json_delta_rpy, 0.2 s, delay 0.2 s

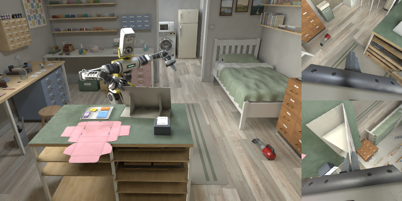R 433 -364 1050, 27 68 -68, -51 70 50, 3. L 429 320 1055, 71 0 -71, -24 -94 -24, 0. Base. Camera 1764 -1339 1704, -65 63 -42, 71 71 -3

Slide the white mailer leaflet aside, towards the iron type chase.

{"right": {"position": {"x": -0.7, "y": 27.5, "z": -0.3}, "rotation": {"roll": 0.1, "pitch": 0.0, "yaw": -4.5}}}
